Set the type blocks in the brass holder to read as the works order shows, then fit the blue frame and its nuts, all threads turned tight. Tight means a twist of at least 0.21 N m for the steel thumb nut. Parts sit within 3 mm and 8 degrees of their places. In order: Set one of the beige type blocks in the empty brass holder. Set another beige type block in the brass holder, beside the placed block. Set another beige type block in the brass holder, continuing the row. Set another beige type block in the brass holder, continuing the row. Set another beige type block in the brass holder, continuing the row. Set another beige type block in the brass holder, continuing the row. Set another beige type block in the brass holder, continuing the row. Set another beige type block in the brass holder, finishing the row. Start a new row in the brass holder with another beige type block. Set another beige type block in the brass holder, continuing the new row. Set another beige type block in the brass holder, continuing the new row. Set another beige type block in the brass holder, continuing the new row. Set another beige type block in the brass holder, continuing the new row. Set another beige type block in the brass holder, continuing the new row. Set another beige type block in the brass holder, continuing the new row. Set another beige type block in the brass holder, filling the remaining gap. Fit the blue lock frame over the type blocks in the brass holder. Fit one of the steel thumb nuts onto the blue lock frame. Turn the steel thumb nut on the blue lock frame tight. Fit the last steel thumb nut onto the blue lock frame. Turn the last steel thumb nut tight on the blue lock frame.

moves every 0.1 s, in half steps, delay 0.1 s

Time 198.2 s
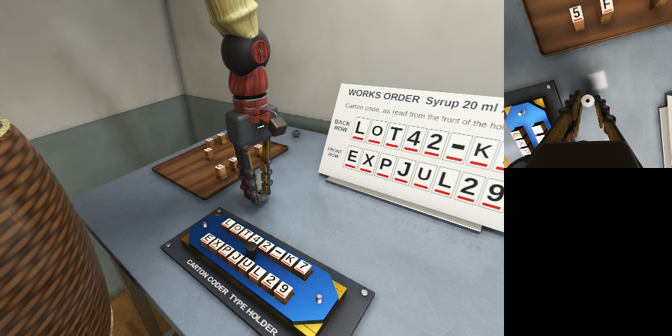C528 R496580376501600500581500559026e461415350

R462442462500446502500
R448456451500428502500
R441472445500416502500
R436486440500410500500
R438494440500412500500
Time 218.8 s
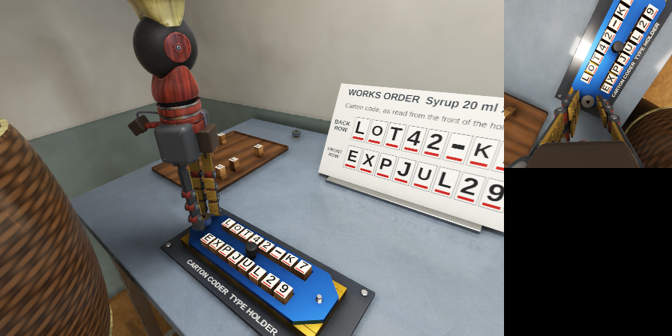C528 R471575352500600500479500402036e462402346

R499496498500478500500
R498496500500450500500
R498496500500420500500
R498496500500398500500
R497498497500390500500
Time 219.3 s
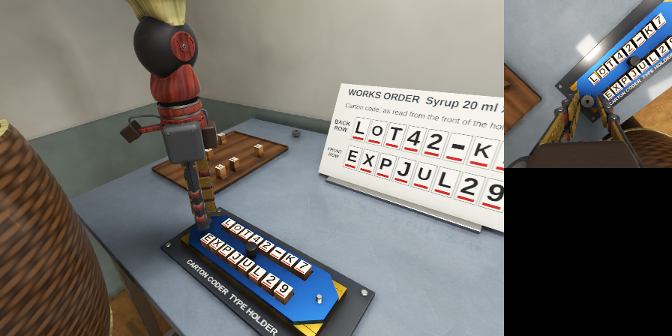C528 R471575352500600500524500403036e461402345

R497498497500388500500
R498498500502388500500
R498496500502388500500
R497498497500388500500
R498496500500390498500
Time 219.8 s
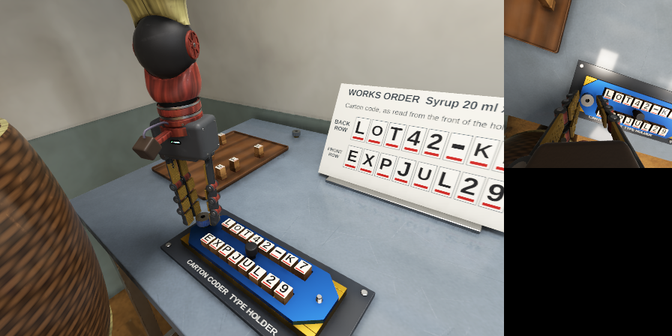C528 R471575352500600500597500474036e462402346

R498496500500390500500
R497498497500388500500
R499500498500388500500
R498496500500388500500
R496496499500388500500
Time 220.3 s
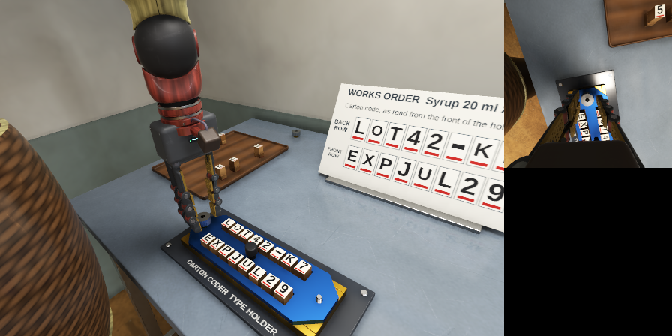C528 R471575352500600500577500564036e462402345

R496498499500390500500
R496498499500390500500
R496496499502394500464
R498496500502418500500
R499498498500448500500
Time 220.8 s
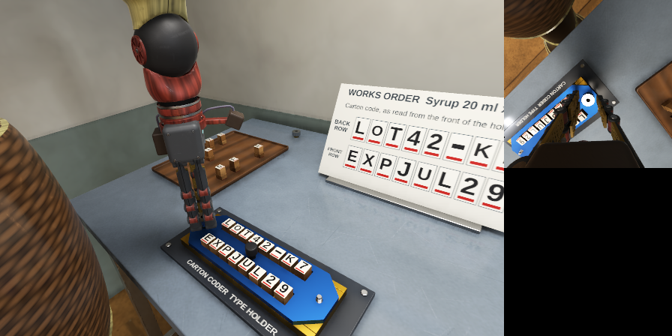C528 R471575352500600500476500597036e462402346

R497498497500474498500
hold
R497496497500500500500
hold
hold
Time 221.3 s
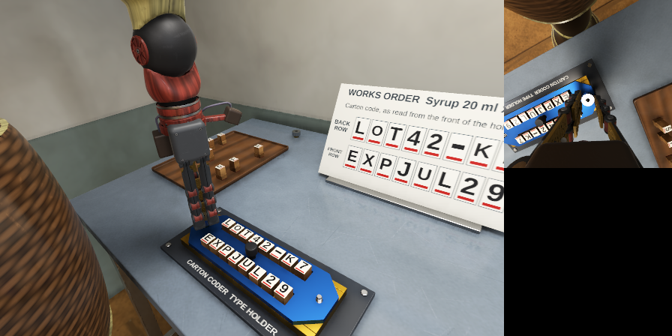C528 R471575353500600500459500591027e461402345

hold
R497498495500524500500
R497498495500550500500
R497498495500578500500
R497498495498598500500
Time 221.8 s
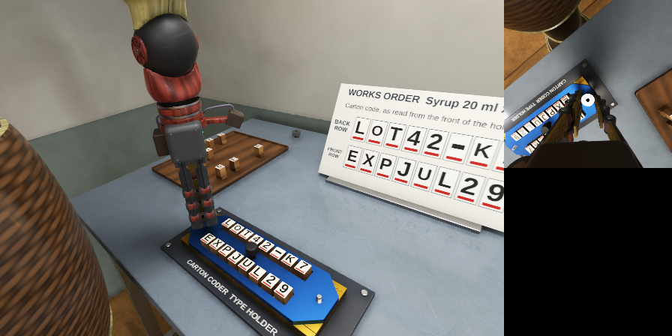C528 R471575353500600500483500598026e461402345

R497498497498608500500
R497498497498612500500
R497498497500610500500
R497498497500608498500
R499498498500608500500
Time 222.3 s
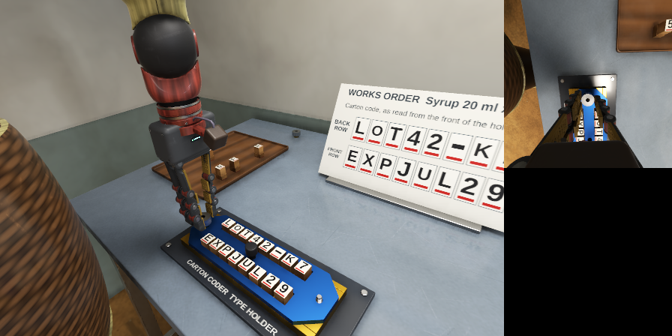C528 R471575352500600500574500567026e461402345

R498498500500608500500
R498498500500606500500
R498498500500606500500
R498498500500608500500
R500498500500608500500
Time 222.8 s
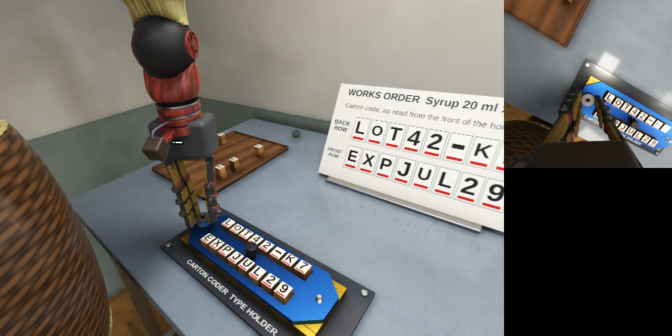C528 R470575352500600500596500472026e462402345

R500498500500606498500
R500498500500606498500
R500498500500606498500
R500498498500606500500
R500498498500608500500
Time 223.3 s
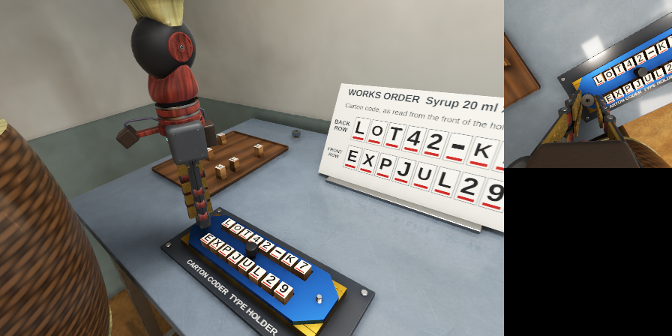C528 R470575352500600500527500404026e461402346

R500498498500604500510
R500498498500578498500
R500498498500550498500
R500498498500524498500
R499498498e470508481
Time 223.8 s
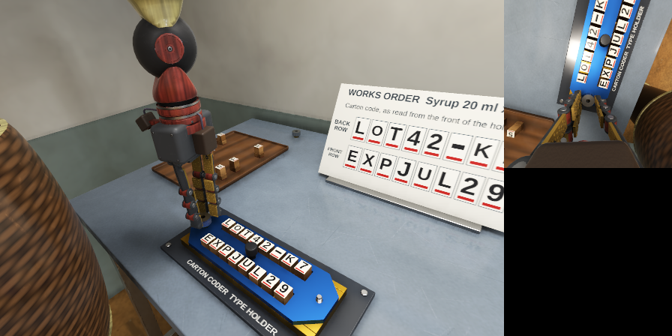C528 R471575353500600500456500410031e461402345

Re468508480
Re466508478
Re466508478
Re466508478
Re466508478
Re466508478
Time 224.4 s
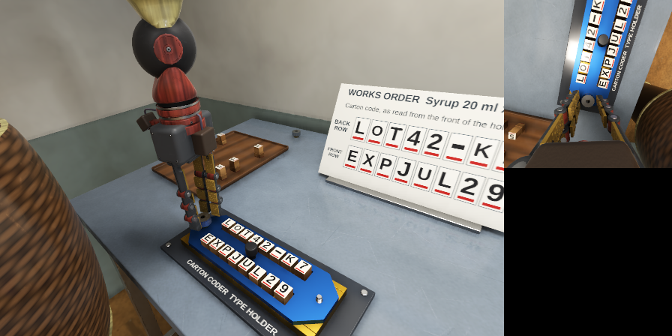C528 R471575352500600500456500410036e462402346

Re466508478
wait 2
R497498497500476500500
R496498499500450500500
R498498500500428500500
R499498498500412500500
R497498497500400500500
